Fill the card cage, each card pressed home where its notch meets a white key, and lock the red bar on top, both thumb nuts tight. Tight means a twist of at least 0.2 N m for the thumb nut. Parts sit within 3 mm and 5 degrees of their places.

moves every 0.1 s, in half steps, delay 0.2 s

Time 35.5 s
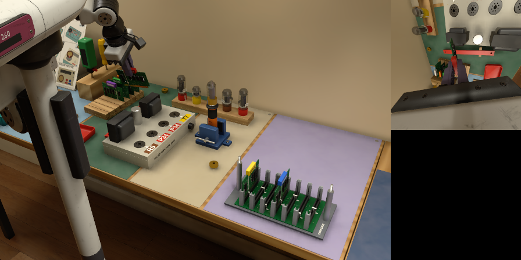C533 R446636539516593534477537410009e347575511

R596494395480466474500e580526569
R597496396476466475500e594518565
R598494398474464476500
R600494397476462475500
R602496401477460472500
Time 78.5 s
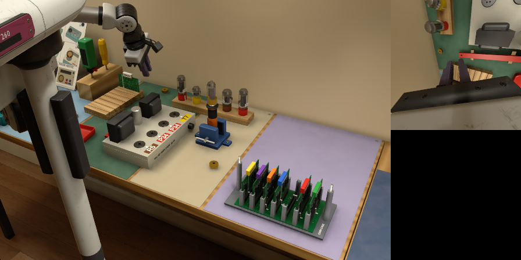C533 R448648573511595529466532411015e359579522

R430514602470520516500
R438518592476518510500
R449526574482514506500
R461534556490510503500
R476532535497506502500
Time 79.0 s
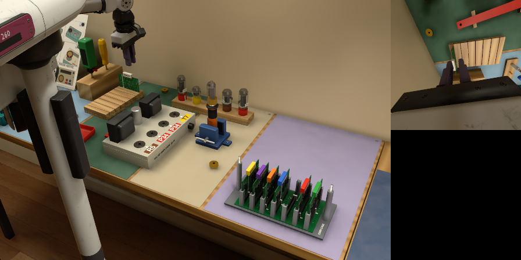C533 R431652598501600503448503415015e371589530

R491518517501504502500
hold
hold
hold
R500524500499500498500
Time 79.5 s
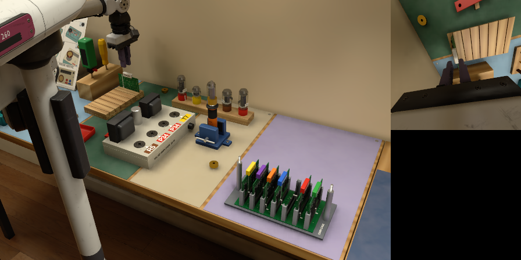C533 R428657604500600500444500417015e373592532

R501548497498500497500
R501558497
R501548497
R499534498
R498524497500500500485
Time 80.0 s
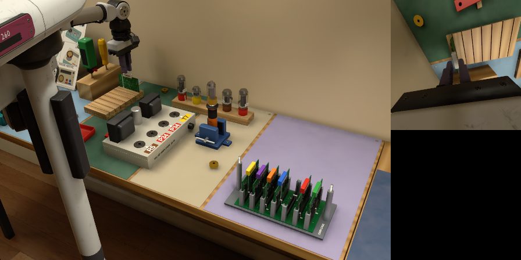C533 R428666604502600499444500417015e373597532

hold
hold
hold
R500500500
hold
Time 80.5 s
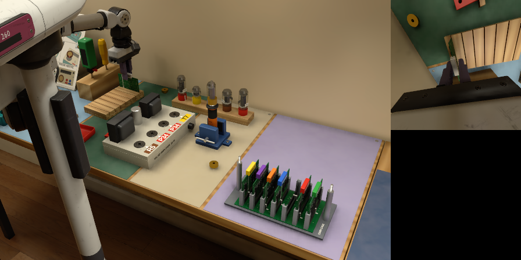C533 R428670604502600499444500417009e372598532

R500496500
R500478500
R500452500
R500424500
R502406496
